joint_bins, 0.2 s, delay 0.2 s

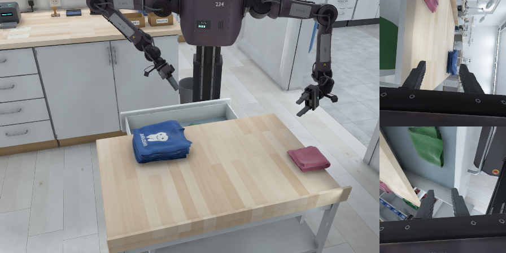R joints -10 95 -89 142 25 -5 -41, 135 -159 859, 32 60 -73, -79 -26 -56, 30. L joints 33 88 -111 85 63 46 -15, 352 414 888, 67 -70 -23, 8 -24 97, 60. Torso joints 763. Base. Camera 1731 -52 1713, -82 -2 -56, -3 100 2

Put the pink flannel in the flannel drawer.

128 128 128 128 128 128 128 69 113 99 152 75 145 130 165 138 128 128 128 128
